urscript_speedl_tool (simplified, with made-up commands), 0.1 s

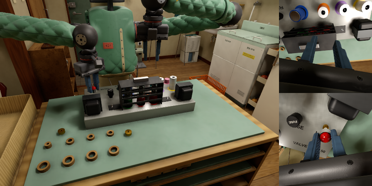R -192 352 626, 0 100 0, -64 0 -77, 23. L 47 225 648, 0 100 0, 100 0 -7, 35. Base. Camera 470, 0 51 86, 100 0 0

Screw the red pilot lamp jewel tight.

right: speedl(in_tool([-0.001, 0.000, 0.032, 0.00, 0.00, 0.00]), a=5)
right: rq_move(232)
left: speedl(in_tool([0.000, 0.000, 0.000, 0.00, 0.00, 0.00]), a=5)
left: rq_move(175)
set_base([0.000, 0.000, 0.00])
